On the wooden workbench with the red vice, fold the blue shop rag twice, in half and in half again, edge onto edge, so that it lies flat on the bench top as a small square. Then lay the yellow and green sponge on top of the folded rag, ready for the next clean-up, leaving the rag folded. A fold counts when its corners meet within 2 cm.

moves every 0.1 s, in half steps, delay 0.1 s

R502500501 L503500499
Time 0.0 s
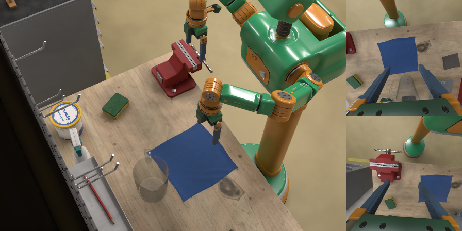C557 R518834536501600500550500414080e523785586 L526843457501600500550500413080e577792450

L505514503
L508534513
L511556519500498500500
L515574524500496500500
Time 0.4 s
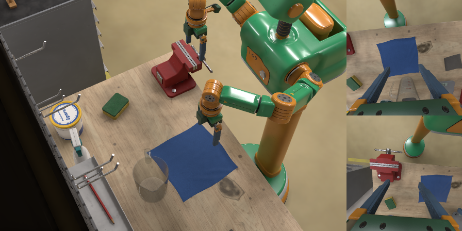C557 R518834536501600500550500414080e523785586 L527847458501600500550499413080e577793449

L516584527499494502500
L516590530501494503500e499528487
L519592529502494501500e494528491
L519592529502494501500
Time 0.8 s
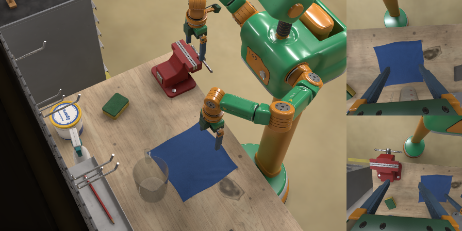C557 R518834536501600500550500414080e523785586 L531868465500600499553499416080e577799445

L516592527502494501500
L514592526502494501500
L511584519
L508574513500498500500
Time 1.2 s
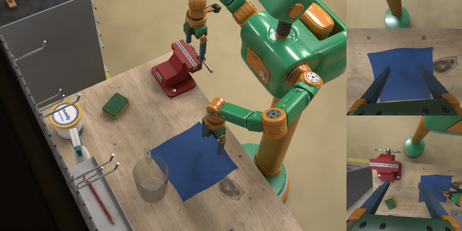C557 R518834536501600500550500414080e523785586 L534888471500600500557500418080e574807445

L506560506
R504500500 L503544502e492520505
L502524501e495508504
hold
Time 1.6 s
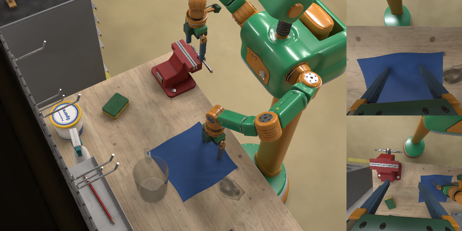C557 R518835536501600500550500414080e523785586 L535899472501600500557499418080e571814446

hold
hold
L501508498
L501510498
L503512499
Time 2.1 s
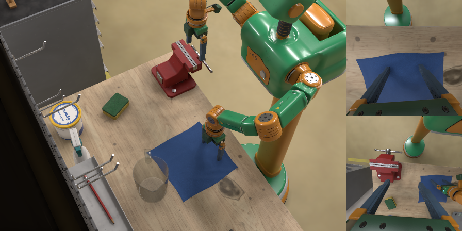C557 R518834536501600500550500414080e523785586 L535900472500600500557500418080e571814446

hold
hold
hold
L515510503500504500500
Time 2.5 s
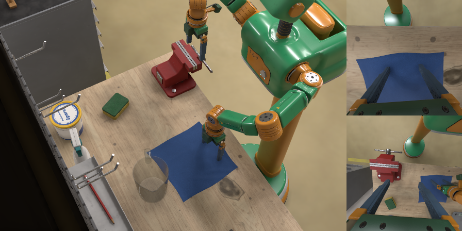C557 R518835536501600500550500414080e523785586 L535900472500600500557500418080e571814446

L527508506500510500500
L534506506500512500500
L533502505500510500490
L523484498500506500490
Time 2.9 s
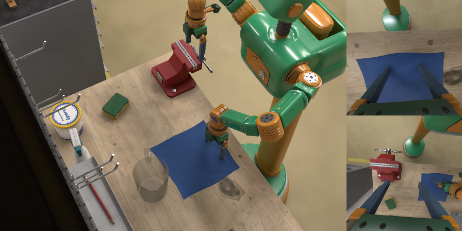C557 R518835536501600500550499414080e523785586 L538900473500600500553500415080e573813445

L504464486500504500490
L482458458500502500464
L466468431499500502500
L459484416497498505500
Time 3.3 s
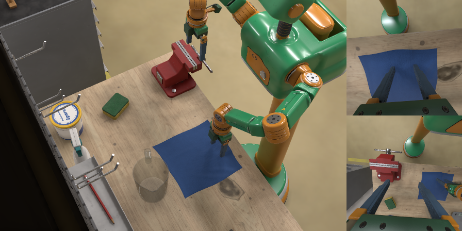C557 R518834536501600500551500414080e523785586 L539894469499600500550500413040e576810442

L457496408496500507500
L457498405496500507500e494510501
L455498407496500507500
L458500413494500506500
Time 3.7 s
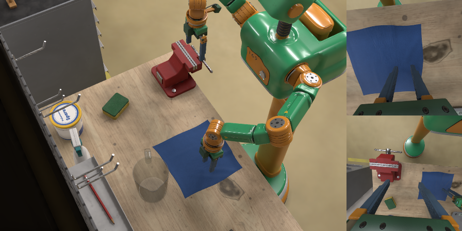C557 R518834536501600500550500414080e523785586 L529892450496600499550501413034e578812441

L463502424494500506500
L471502441
L479504458
L490504479
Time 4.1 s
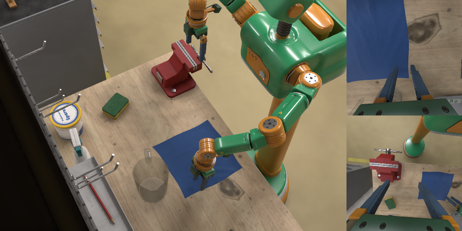C557 R518834536501600500550500414080e523785586 L520892433493600496550500413034e573817444

hold
hold
hold
hold
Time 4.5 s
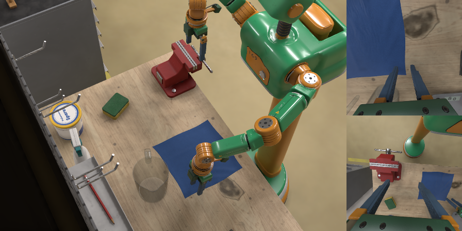C557 R518834536501600500550500414080e523785586 L518893430492600495550500413034e572819445

hold
hold
L505498503
hold
hold
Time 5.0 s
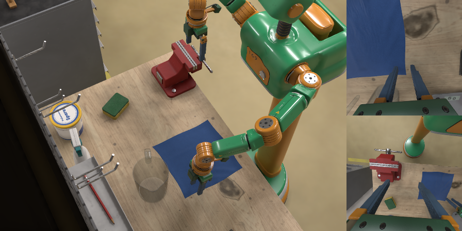C557 R518834536501600500550500414080e523785586 L519893430492600495550500413034e572819445

L504500500
hold
L499508502
L491524503
L489532502500502500500
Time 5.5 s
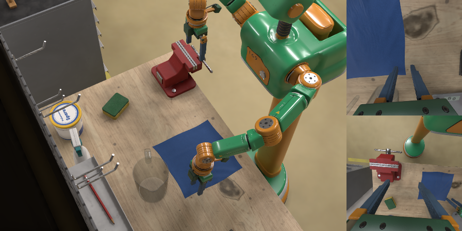C557 R518834536501600500550500414080e523785586 L519893430492600495550500413034e571819445

L492534502
L496526502499502502492
L501512503
L502508504500500500483
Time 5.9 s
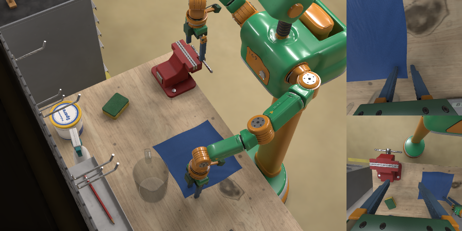C557 R518834536501600500550500414080e523785586 L516899430492600495549500413033e567825450

L502508501500500500500
L503508499500500500492
L502508501
L503508499500500500495
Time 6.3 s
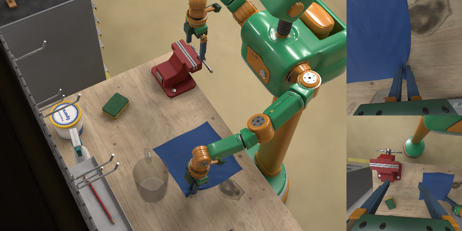C557 R518835536501600500550499414080e523785586 L515899431491599495548500412009e567825450

L502508501
hold
L502508501
L501506503
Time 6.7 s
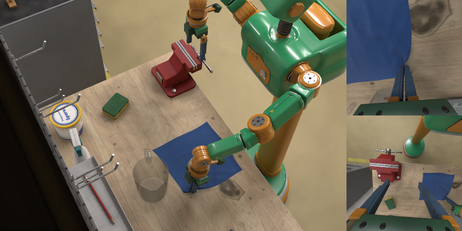C557 R518834536501600500551500414080e523785586 L515899431491599496549501413003e567825451

L501500503498500499490
L500488504500500500500
L498468506501500503500
L497448515
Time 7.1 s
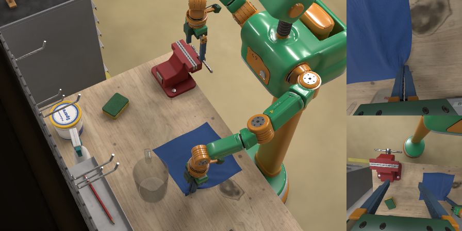C557 R518835536501600500550500414080e523785586 L515899432491600495549500413002e567824450

L494436527501502506500
L486434541503502507500e503454499
L478440552503500507500e495460508
L473452561503500507500e489472514
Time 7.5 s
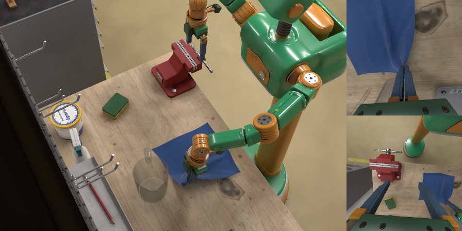C557 R518834536501600500550500414080e523785586 L513888436488599496548502412002e570815447

L469466566503500507500
L469480563503500507500
L474492555
L485496538
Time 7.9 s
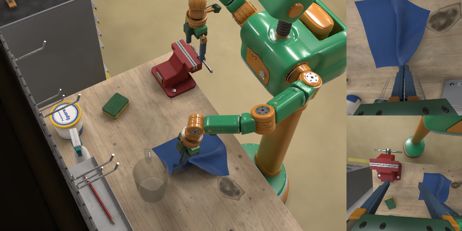C557 R518835536501600500550500414080e523785586 L505879450483599497548505413002e567810451

L496498517
L502500504501500503500
hold
hold
